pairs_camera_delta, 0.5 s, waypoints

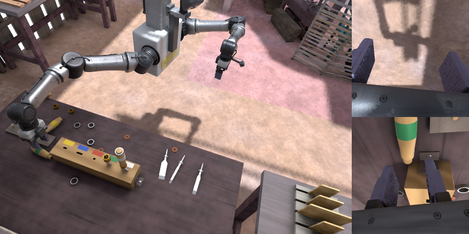R -606 114 992, 1 75 66, 27 -64 72, 40. L 275 -272 1343, -6 61 79, -49 67 -56, 94. Base. Camera 983, 6 -61 -79

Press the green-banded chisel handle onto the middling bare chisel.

R: position x=-38 y=+6 z=+22 rotation rx=-0.2 ry=+8.6 rz=+5.9 | L: position x=+0 y=+0 z=+0
